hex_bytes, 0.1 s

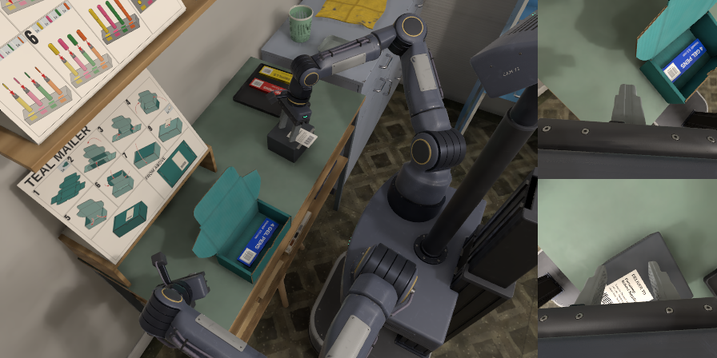R 20 964 830, -22 97 -13, -47 1 88, 54. L -223 937 346, 3 81 59, 96 -19 21, 0. Base. Camera 1928, -3 83 56, 100 4 0

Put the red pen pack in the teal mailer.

7CA9137F37CD8028EB7B5800800800800800800FF3800800800
